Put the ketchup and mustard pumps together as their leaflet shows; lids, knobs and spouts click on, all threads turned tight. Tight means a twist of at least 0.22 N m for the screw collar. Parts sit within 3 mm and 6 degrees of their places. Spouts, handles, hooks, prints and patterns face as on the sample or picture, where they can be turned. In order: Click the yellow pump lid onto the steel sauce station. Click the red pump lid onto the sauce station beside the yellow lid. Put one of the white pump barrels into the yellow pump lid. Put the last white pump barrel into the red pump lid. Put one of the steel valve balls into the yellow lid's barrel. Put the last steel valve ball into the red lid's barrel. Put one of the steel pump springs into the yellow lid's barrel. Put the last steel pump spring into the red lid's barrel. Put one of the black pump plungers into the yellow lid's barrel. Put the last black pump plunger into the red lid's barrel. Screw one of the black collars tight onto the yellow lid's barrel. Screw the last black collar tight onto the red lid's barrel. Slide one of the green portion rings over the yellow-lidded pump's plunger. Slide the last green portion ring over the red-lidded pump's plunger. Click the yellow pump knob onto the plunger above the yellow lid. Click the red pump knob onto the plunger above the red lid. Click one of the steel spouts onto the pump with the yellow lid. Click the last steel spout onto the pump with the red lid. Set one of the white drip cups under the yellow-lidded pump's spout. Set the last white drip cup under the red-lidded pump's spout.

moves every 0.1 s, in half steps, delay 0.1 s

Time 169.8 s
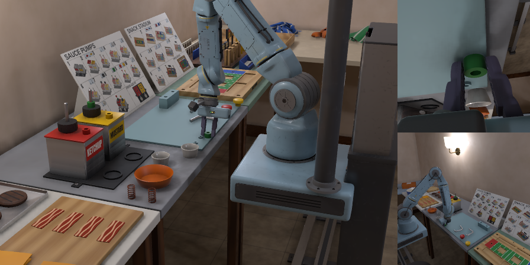C522 R504674661490595471594500466023e511547651

hold
R498498499
R495484496
R487468491
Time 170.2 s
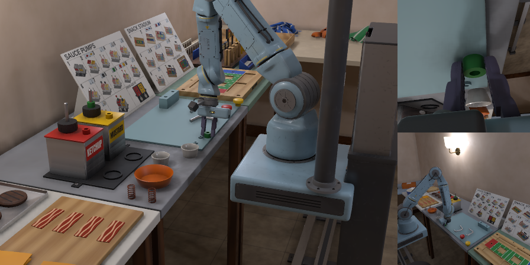C522 R504674661490595471594500466022e511547651

R463458479
R436454463
R420454455
R416454451
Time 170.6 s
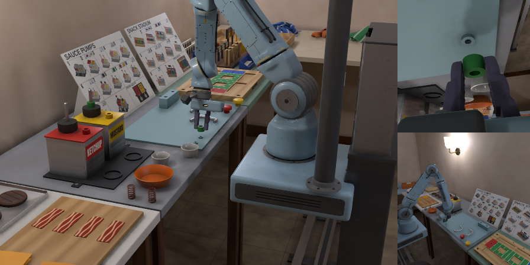C522 R496665657490595472594500466022e511541640

R411454450
R411454450
R411454450
R411454450
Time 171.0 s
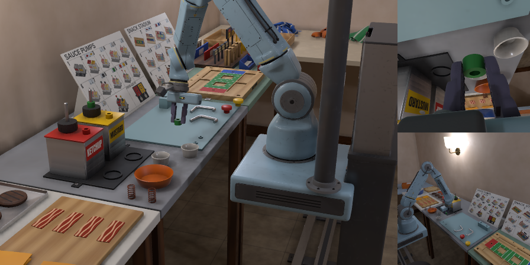C522 R478656646490595472594500466022e510537626

R411454450
R411454450498500499500
R410454451
R412456452
